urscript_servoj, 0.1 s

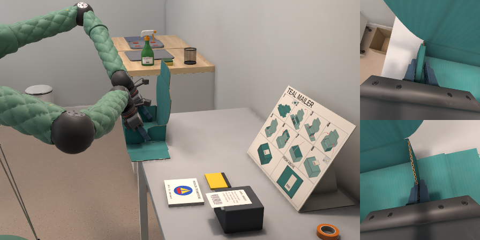R joints 80 45 -93 119 -131 78 -100, 747 -131 27, 50 -1 -87, -1 -100 0, 3. L joints 106 35 -126 115 52 -57 95, 791 107 35, 56 -3 -83, -4 -100 1, 21. Torso joints 594. Base. Camera 534 -1684 700, 21 91 -36, 98 -22 0
servoj([1.3943, 0.7862, -1.6293, 2.0833, -2.2942, 1.3634, -1.7375]) # right
rq_move(249) # right
servoj([1.8583, 0.6070, -2.1916, 2.0062, 0.8997, -0.9929, 1.6555]) # left
rq_move(207) # left
set_torso([0.594])
set_base([0.000, 0.000, 0.0000])

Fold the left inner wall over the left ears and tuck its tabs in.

servoj([1.3927, 0.7864, -1.6306, 2.0823, -2.2974, 1.3600, -1.7387]) # right
rq_move(255) # right
servoj([1.8567, 0.6063, -2.1942, 2.0073, 0.8932, -0.9979, 1.6569]) # left
rq_move(255) # left
set_base([0.000, 0.000, 0.0005])
